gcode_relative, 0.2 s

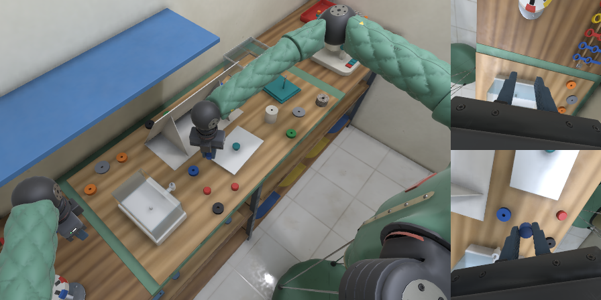R 685 156 149, 0 0 -100, -77 -64 0, 22. L 666 612 251, 0 0 -100, 99 15 0, 32. Base. Camera 206 489 1021, 43 -37 -82, -65 -76 0

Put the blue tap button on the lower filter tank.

T1 G91 G1 X6.0 Y47.4 Z1.4 A-0.3 B0.3 C-2.0 S12.8
T2 G91 G1 X-0.2 Y-0.5 Z0.4
